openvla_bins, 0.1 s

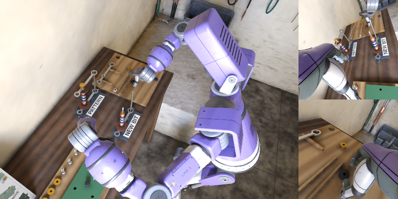R -85 -109 1508, -38 54 75, 11 -78 62, 22, tips 16 21 107, 17 73 108, 6 43 74, -10 40 66. L -223 147 983, -13 61 78, 14 79 -59, 96, tips 15 12 123, 21 -106 124, 4 -106 125, -13 -107 122. Base. Camera 1156, 13 -61 -78

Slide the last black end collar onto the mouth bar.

126 130 131 128 128 128 60 128 128 128 128 128 128 128 128 128 128 128 128 128 128 128 128 128 128 255 128 128 128 128 128 128 128 128 128 128 128 128 128 128 128
